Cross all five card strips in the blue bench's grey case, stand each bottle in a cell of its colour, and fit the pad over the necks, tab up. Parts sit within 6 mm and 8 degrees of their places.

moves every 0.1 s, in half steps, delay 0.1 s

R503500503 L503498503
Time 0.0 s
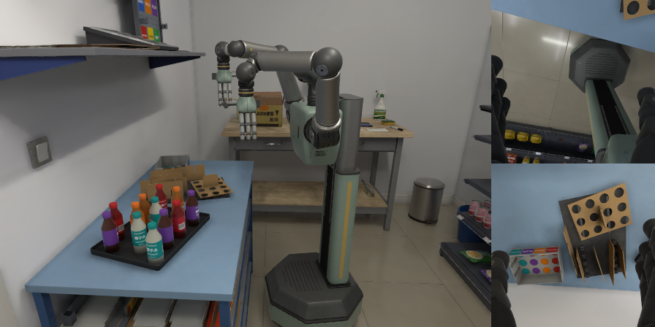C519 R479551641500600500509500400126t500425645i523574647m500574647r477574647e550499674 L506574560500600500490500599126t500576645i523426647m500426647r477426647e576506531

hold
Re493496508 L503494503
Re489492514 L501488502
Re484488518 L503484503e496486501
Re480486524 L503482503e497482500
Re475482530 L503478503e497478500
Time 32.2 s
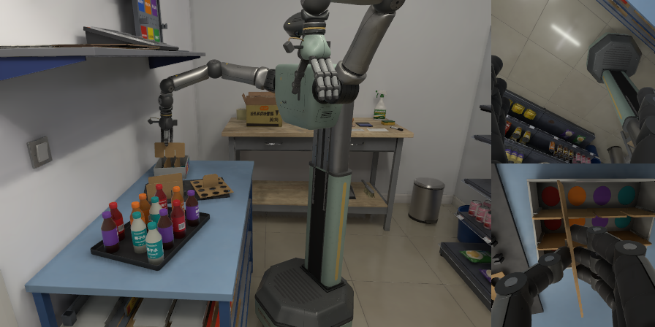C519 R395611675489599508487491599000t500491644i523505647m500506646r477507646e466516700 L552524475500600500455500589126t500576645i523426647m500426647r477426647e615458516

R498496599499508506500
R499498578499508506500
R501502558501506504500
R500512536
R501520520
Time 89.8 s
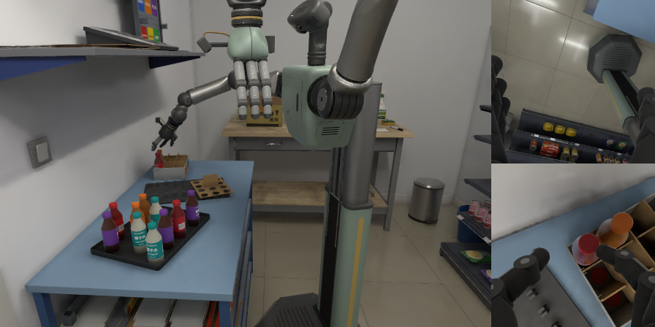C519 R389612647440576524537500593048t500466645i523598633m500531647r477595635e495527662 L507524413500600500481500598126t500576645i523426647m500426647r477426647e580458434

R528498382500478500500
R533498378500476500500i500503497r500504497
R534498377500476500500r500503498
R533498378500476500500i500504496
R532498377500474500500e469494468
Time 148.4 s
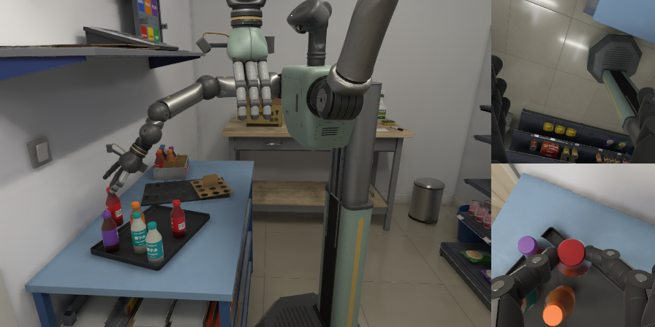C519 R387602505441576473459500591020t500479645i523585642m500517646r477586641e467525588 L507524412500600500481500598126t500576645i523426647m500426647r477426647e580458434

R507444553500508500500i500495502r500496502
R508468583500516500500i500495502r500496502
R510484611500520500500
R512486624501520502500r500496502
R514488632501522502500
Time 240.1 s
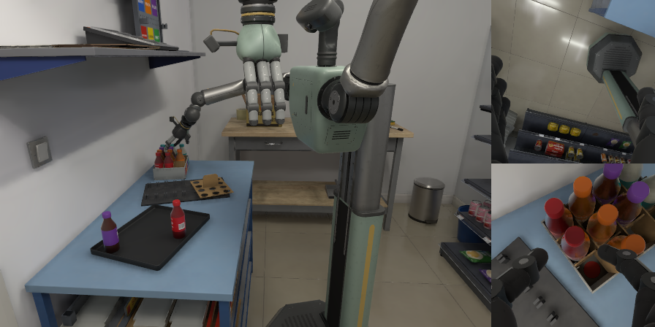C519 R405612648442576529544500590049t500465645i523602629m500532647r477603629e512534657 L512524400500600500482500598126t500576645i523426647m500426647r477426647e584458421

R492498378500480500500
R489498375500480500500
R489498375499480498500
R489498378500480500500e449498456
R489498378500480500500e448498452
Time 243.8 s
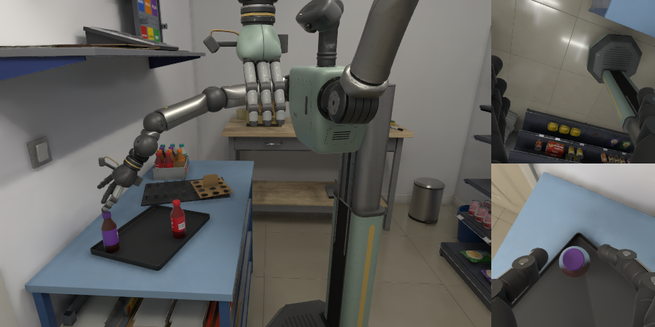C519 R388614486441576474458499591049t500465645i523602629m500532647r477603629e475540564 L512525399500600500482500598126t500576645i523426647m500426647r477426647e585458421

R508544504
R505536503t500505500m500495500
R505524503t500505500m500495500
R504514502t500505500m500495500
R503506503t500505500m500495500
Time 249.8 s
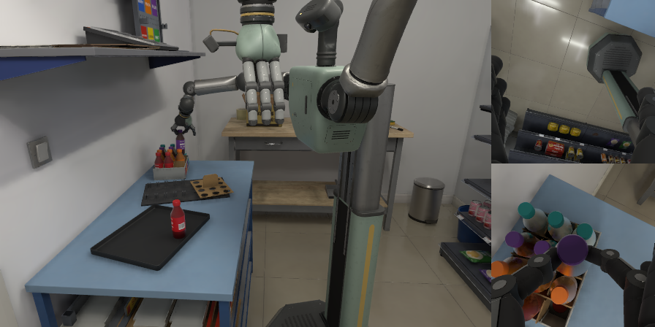C519 R412602688468576556587501549017t500481644i523587641m500516646r477578645e507530654 L512524400500600500482500598126t500576645i523426647m500426647r477426647e585458421

hold
hold
R502494496
R503492495
hold
hold
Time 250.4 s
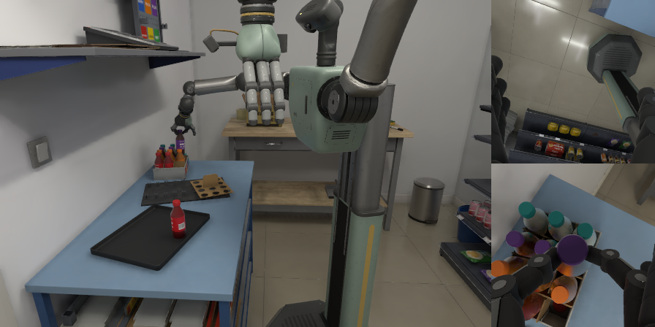C519 R412601688468576556587501549017t500481644i523587641m500516646r477578645e507530654 L512524400500600500482500598126t500576645i523426647m500426647r477426647e585458421

R503496497
hold
R504500499
R507506502
R510512502
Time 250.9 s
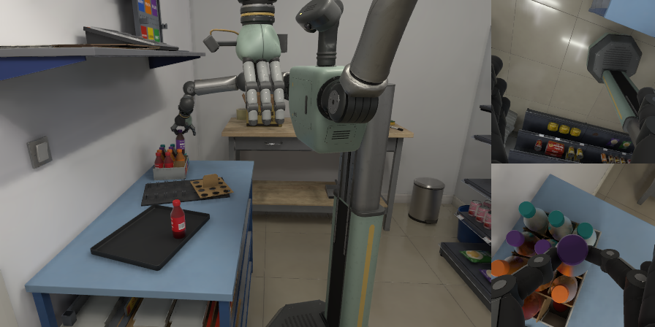C519 R412602688468576556587501549017t500481644i523587641m500516646r477578645e508530654 L512524400500600500482500598126t500576645i523426647m500426647r477426647e585458421

R510516502
R506522501
R503528497
R501540494
R499554493
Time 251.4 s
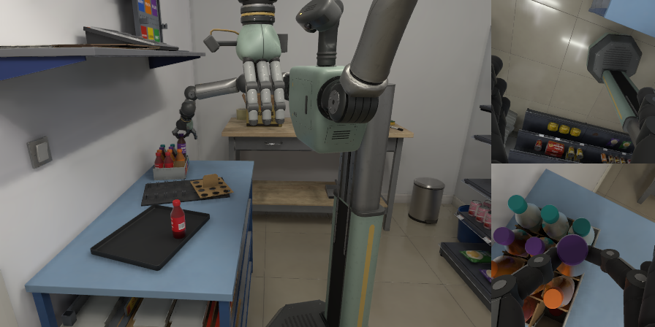C519 R413609689468576556587501549017t500481644i523587641m500516646r477578645e507533654 L512524400500600500482500598126t500576645i523426647m500426647r477426647e585458421

R498558491
R498556491
R501546492
R502526493
R502512496
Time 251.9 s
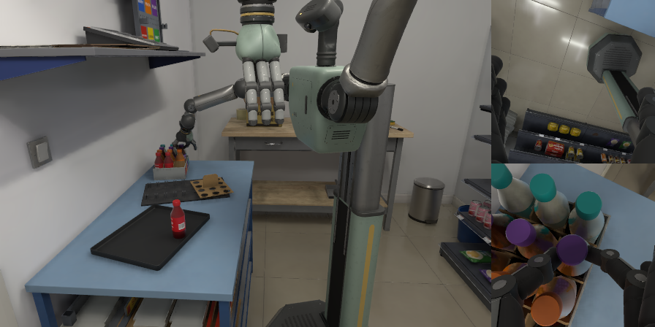C519 R412625688468576556587500549017t500481644i523587641m500516646r477578645e503538651 L512524400500600500482500598126t500576645i523426647m500426647r477426647e585458421

hold
hold
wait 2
Rt500508497i500501499m500488495
Rt500499500i500501500m500499500
Rm500501500
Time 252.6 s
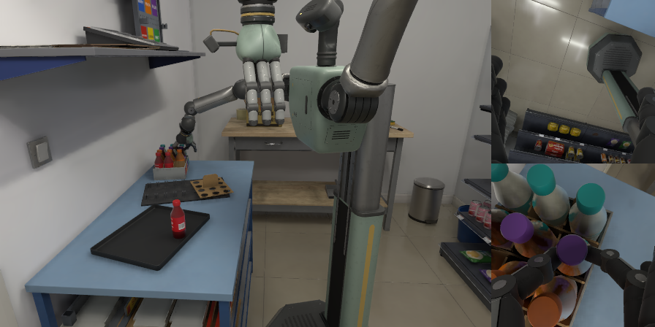C519 R411626687468576556587500549018t500481644i523586642m500517646r477578645e503539650 L512524400500600500482500598126t500576645i523426647m500426647r477426647e584458421

Ri500501499
Rt500500499m500501500
R504492499t500499500
R504474499t500495500i500502499m500505500r500502499
R503454497t500490500i500508495m500511500r500512494
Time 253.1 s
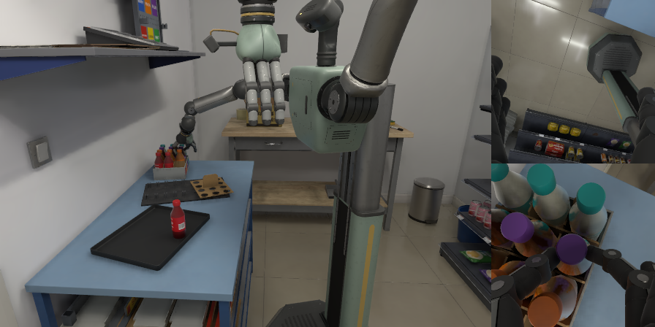C519 R412625687468576556587500549023t500478644i523587641m500519646r477578645e504538651 L512524400500600500482500598126t500576645i523426647m500426647r477426647e585458421

R504444489t500485500i500512492m500515500r500517491
R505446478t500488500i500511491m500511500r500516490e501476504
R508464452500490500500t500494500i500509493m500506500r500512491e511480507
R512484429500482500500i500507494r500505495
R516494405502476499500i500507494
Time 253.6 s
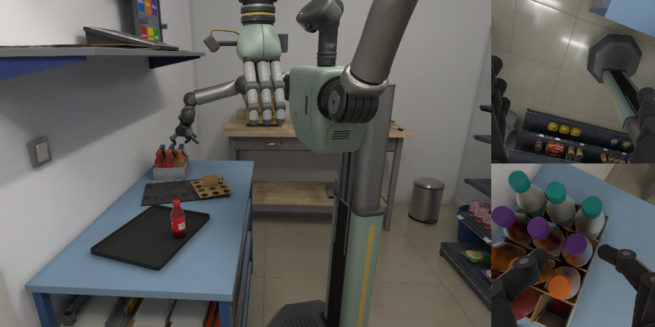C519 R413614680465576554585501553050t500465645i523597634m500533646r477594636e508533654 L512524400500600500482500598126t500576645i523426647m500426647r477426647e584458421

R516496387500472500500i500504496r500505496
R518496380500472500500
R520498378500474500500
R518498382500474500500r500504497
R518498380500472500500r500504496e482494487
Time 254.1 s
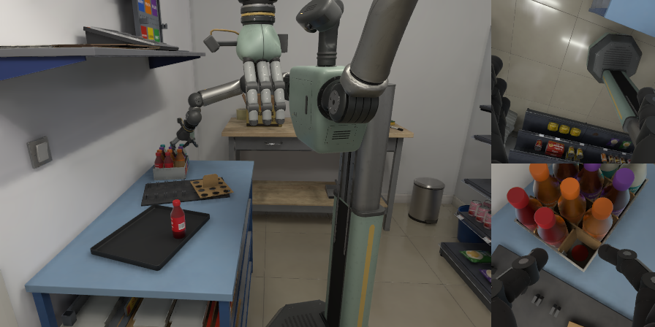C519 R417614648453576544569500573050t500465645i523602629m500533646r477598634e509533655 L512524400500600500482500598126t500576645i523426647m500426647r477426647e584458421

R517498381500472500500
R517498381500472500500r500504497
R518500380499472498500
R517498381500474500500
R517498378500474500500
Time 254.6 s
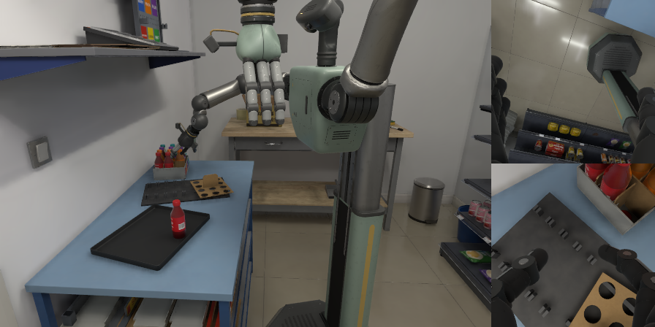C519 R421614615443576530547500588050t500465645i523602629m500533646r477603629e502533649 L512524400500600500482500598126t500576645i523426647m500426647r477426647e584458421

R518498380500472500500e456494456
R518498388500474500500e456496456
R515498398500476500500e461500455
R513498415499480498500
R510498433499484498500
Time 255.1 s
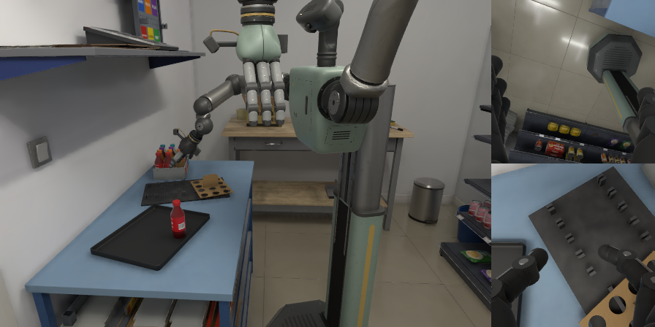C519 R425614584437576516525500597050t500465645i523602629m500533646r477603629e491532638 L512525399500600500482500598126t500576645i523426647m500426647r477426647e584458421

R508498452500488500500
R506498469500492500500
R506498485
hold
hold
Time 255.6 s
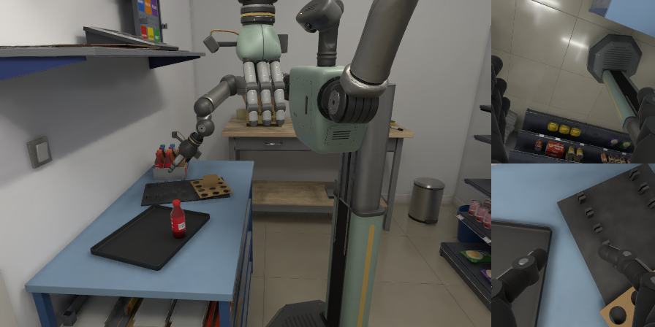C519 R427614574436576511517500599050t500465645i523602629m500533646r477603629e488533634 L512525399500600500482500598126t500576645i523426647m500426647r477426647e585458421

hold
hold
R501500502
R501502504
hold
hold
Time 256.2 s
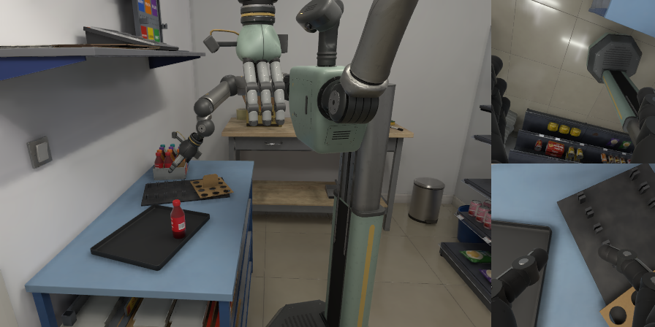C519 R427614574436576511517500599050t500465645i523602629m500533646r477603629e488533634 L512525399500600500482500598126t500576645i523426647m500426647r477426647e585458421

hold
B499496500
B497486499
B493472499
B490459499
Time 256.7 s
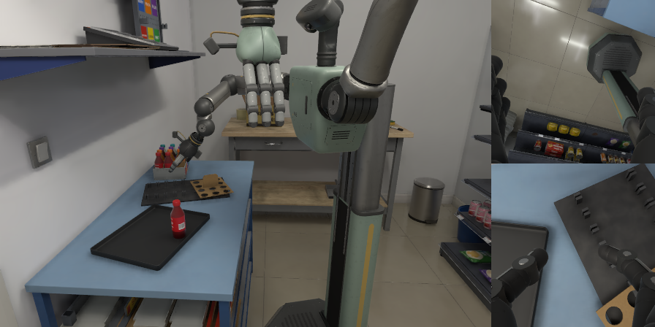C519 R427614579436576512517499599050t500465645i523602629m500533646r477603629e489533641 L512526403500600501482499598126t500576645i523426647m500426647r477426647e585458427

R503500516 B488449498
B487444498
B487445498
B487448498
B490457498
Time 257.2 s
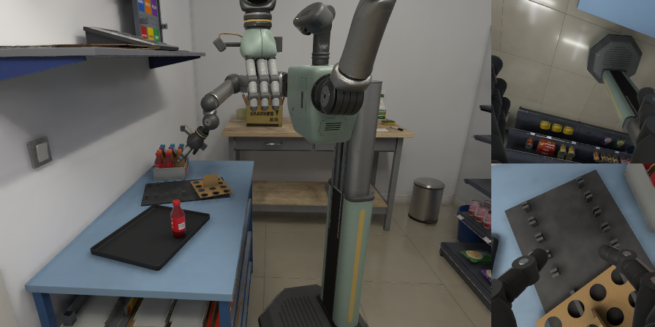C519 R429614613437576511518500598050t500465645i523602629m500533646r477603629e491533671 L513524437500600499483501599126t500576645i523426647m500426647r477426647e586458457

B493470499
B496484500
hold
hold
hold
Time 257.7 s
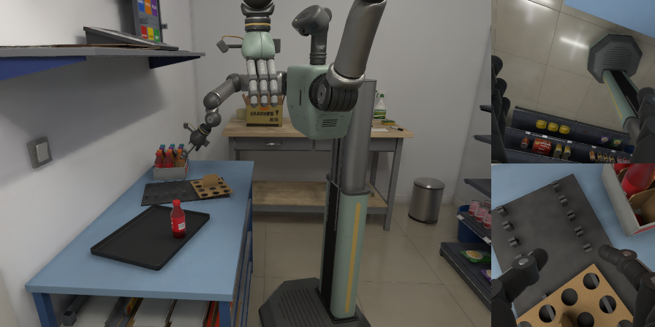C519 R430614621437576512518500598050t500465645i523602629m500533646r477603629e491533679 L513525445500600500483500599126t500576645i523426647m500426647r477426647e586458465

hold
hold
hold
hold
hold
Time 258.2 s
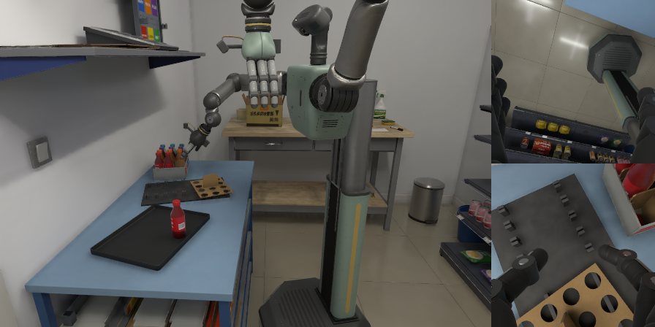C519 R430614621437576512518500598050t500465645i523602629m500533646r477603629e492533680 L514524445500600500483500599126t500576645i523426647m500426647r477426647e586458466

hold
hold
R505496478500494500500
R508496450500488500500
R513496417500480500500
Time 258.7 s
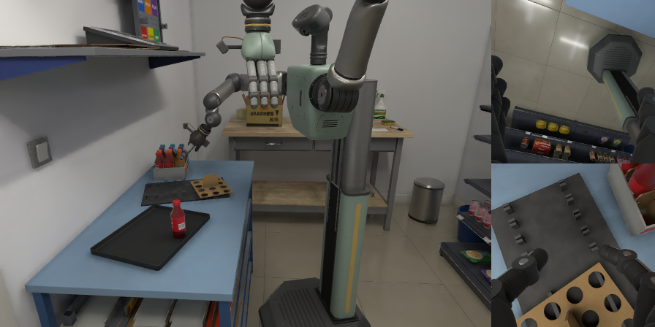C519 R431614615436576509514500599050t500465645i523602629m500533646r477603629e490533677 L514524445500600500483500599126t500576645i523426647m500426647r477426647e586458466

R516494389500474500500
R516492374500470500500
R515494375500470500500
R516494377498470501500e469498430
R519492377498470501500
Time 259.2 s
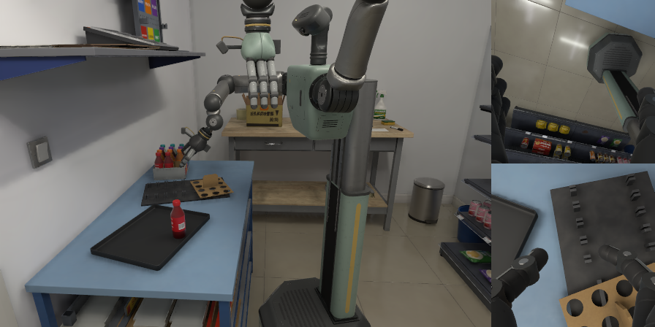C519 R434613582436576492486500599050t500465645i523602629m500533646r477603629e480533658 L513525445500600500483500599126t500576645i523426647m500426647r477426647e586458466

R517492378500470500500
R518496375500468500500
R516498374499468498500
R516498374497468500500
R518498375498468501500
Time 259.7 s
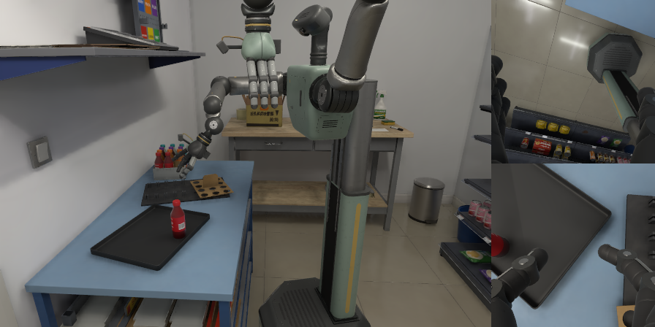C519 R439612546442577473458500591050t500465645i523602629m500533646r477603629e476535637 L514525445500600500483500599126t500576645i523426647m500426647r477426647e586458466

R517498378500470500500
R515498382500470500500
R514498396497472500500
R512504413497480500500
R512508429498490501500
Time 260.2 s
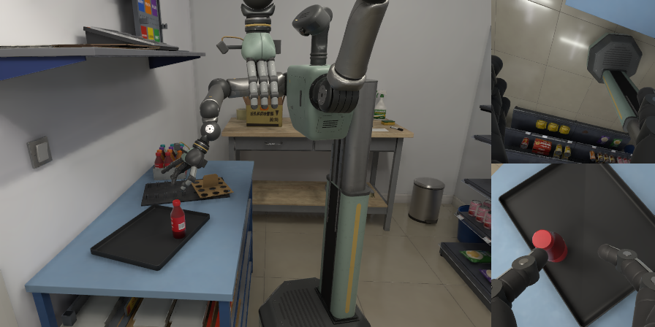C519 R442612515450577459437500577050t500465645i523602629m500533646r477603629e476536617 L514525444500600500483500599126t500576645i523426647m500426647r477426647e586458466

R510508448498496501500
R505506468
R504504486
hold
R501498504500500500500
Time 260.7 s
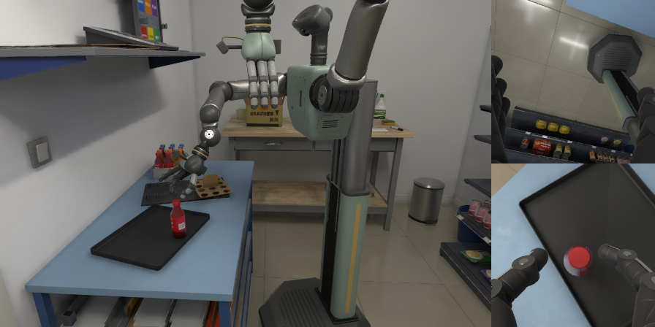C519 R444614506450576458435499576050t500465645i523602629m500533646r477603629e478538609 L514525444500600500483500599126t500576645i523426647m500426647r477426647e586458466

hold
R501500502t500501500m500498500
R501518504t500504500m500495500
R499538508
R498542510t500504500m500495500
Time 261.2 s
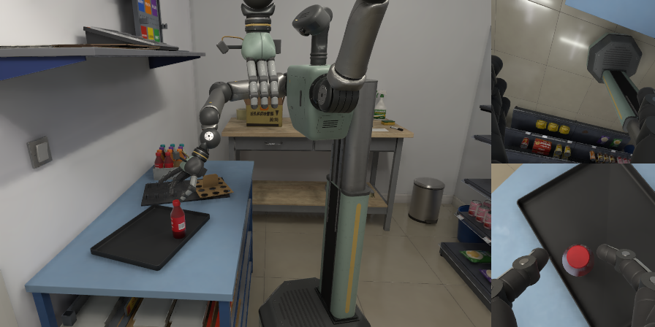C519 R443619507451576459435499576044t500467645i523602629m500529647r477603629e478540609 L514525444500600500483500599126t500576645i523426647m500426647r477426647e586458466

R498534507499500498500t500504500m500495500
R501524504t500504500m500495500
R503514503t500504500m500495500
Rt500504500m500495500
R504500502t500504500m500495500
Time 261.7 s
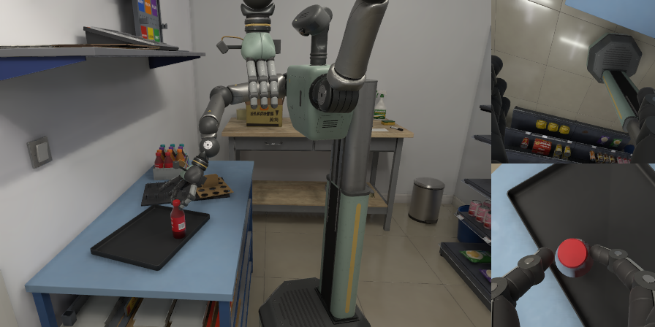C519 R443625507451577458435500576033t500472645i523602629m500523646r477603629e478543609 L514525445500600500483500599126t500576645i523426647m500426647r477426647e586458466

Rt500504500m500495500
Rt500504500m500495500
Rt500504500m500501500
Rt500504500m500502500
Rt500502500m500495499
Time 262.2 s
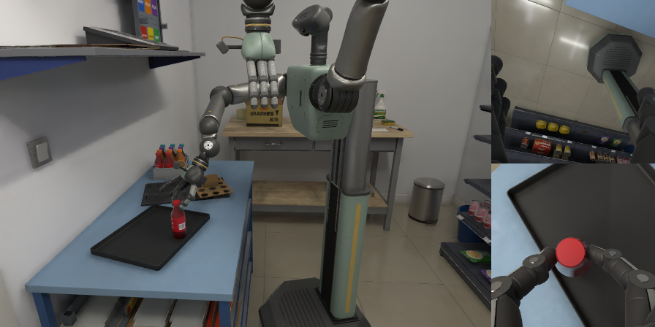C519 R443625507451577458435500576026t500477645i523602629m500520647r477603629e478543609 L514525445500600500483500599126t500576645i523426647m500426647r477426647e586458466

Rt500507498i500497503m500485495r500495504
Rt500511496i500494505m500477492r500494505
Ri500494505m500482493r500494505
Rt500512496i500494505m500482493r500494505
Rt500512496i500494505r500494505
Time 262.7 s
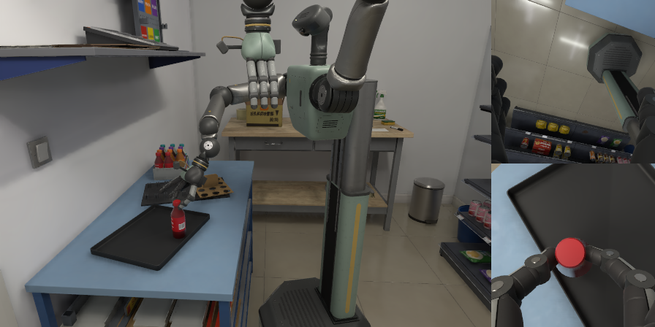C519 R443625507451577458435500576020t500478644i523597634m500516646r477597634e478543609 L513525445500600500483500599126t500576645i523426647m500426647r477426647e586458466

R501492502t500513496i500493505m500482493r500493505
R503486503i500493505r500493504
R501466504i500493504m500481492r500494504
R500448510t500513495i500493504m500480491r500493504
R497442528500504500500t500514495i500493504m500478491r500493504
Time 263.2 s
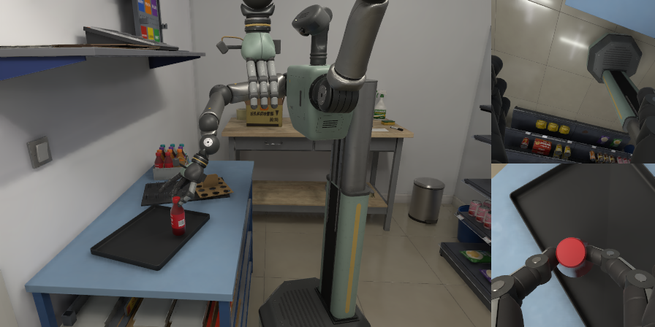C519 R443619508451577458435500576020t500479644i523587641m500517646r477587641e478540611 L513525444500600500483500599126t500576645i523426647m500426647r477426647e586458466

R494448553500510500500t500515494i500493504m500476489r500495503
R488458584500516503500t500516494i500494503r500496502
R483468609501520502500m500476489r500497501
R480472622500522500500
R480472624500524500500i500498501r500498501
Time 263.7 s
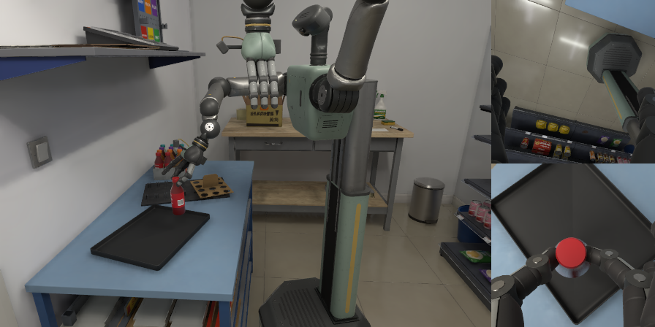C519 R439609532445576466447500585018t500480644i523579645m500515646r477580644e475533629 L513525445500600500483500599126t500576645i523426647m500426647r477426647e586458466

R480474624500524500500r500497501
R481474626500524500500
R481472629500526500500
R479472627500526500500
R478474626500524500500
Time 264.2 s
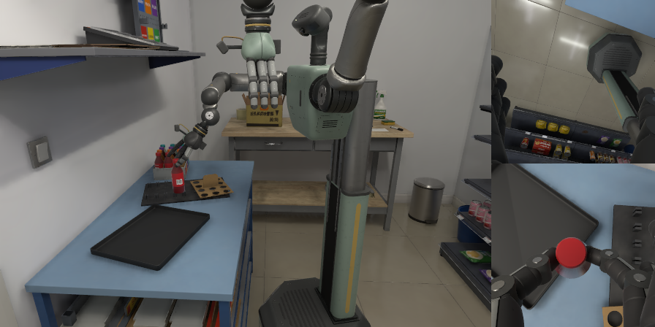C519 R432602566439576479469501595018t500480644i523578645m500515646r477577645e479529653 L514525445500600500483500599126t500576645i523426647m500426647r477426647e586458466

R479472627502524499500
R481472626502524499500
R480474624501524502500
R480474624501524502500e541486570
R480472624500524500500e544488567
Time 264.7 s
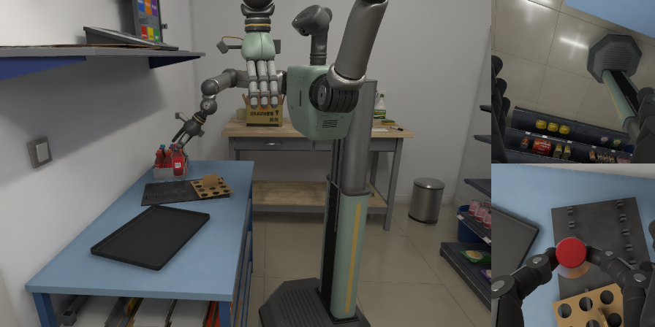C519 R426596601436576494491500600018t500480644i523578645m500515646r477577645e489525675 L513525445500600500483500599126t500576645i523426647m500426647r477426647e586458466

R481472626500526500500e546492563
R481472623500524500500e545494556
R481474623500524500500e547494552
R480474624500524500500
R482472615501526502500
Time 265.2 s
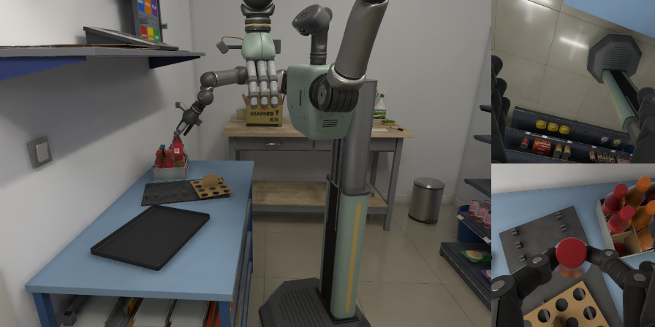C519 R419589636436576509514501599018t500480644i523578645m500515646r477577645e503524692 L513524445500600500483500599126t500576645i523426647m500426647r477426647e586458465

R485476605501526502500
R486480588500518500500
R490488567500510500500
R494502546501506502500
R498520530501506502500
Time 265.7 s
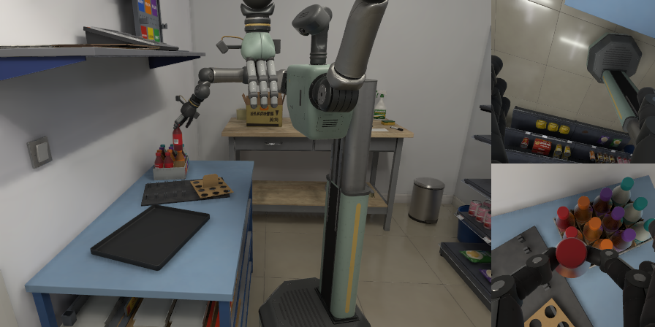C519 R415586658438576518529500596018t500480644i523578645m500515646r477577645e510525698 L513524445500600500483500599126t500576645i523426647m500426647r477426647e586458465

R501544514
R501564504
R501560502
R503544500e496508498
R503520497
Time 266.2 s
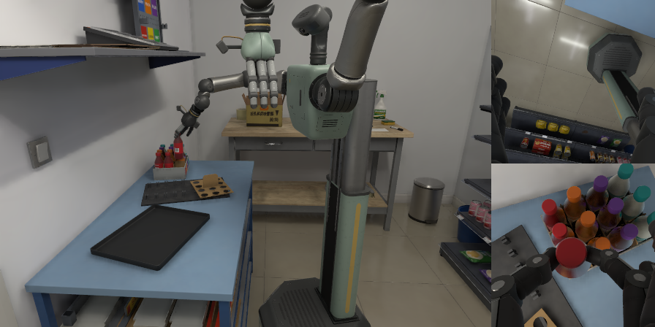C519 R415601661438576520530500595018t500480644i523578645m500515646r477577645e510529699 L513525445500600500483500599126t500576645i523426647m500426647r477426647e586458465

hold
hold
hold
hold
hold
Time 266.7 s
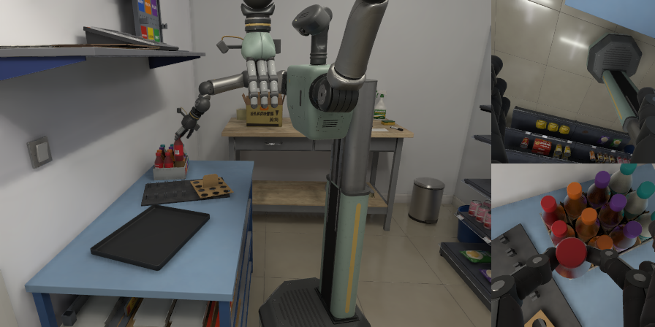C519 R415602660438576520530500595018t500480644i523578645m500515646r477577645e510529699 L514524445500600500483500599126t500576645i523426647m500426647r477426647e586458465

R501504504
R502510509
R502516509
R501518504
R501526502
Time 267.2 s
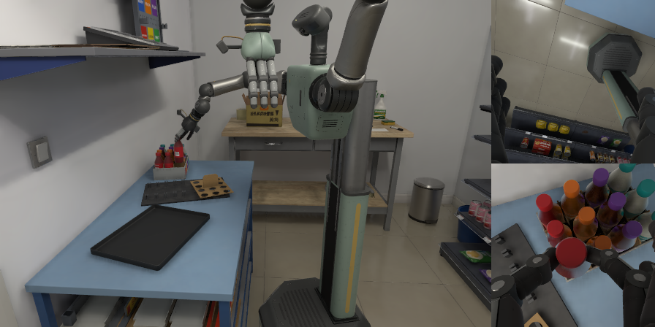C519 R414606662438576520530500595018t500480644i523578645m500515646r477577645e511531699 L513524445500600500483500599126t500576645i523426647m500426647r477426647e586458465

R502534499
R502546493
R501558492
R502560493
R502554493
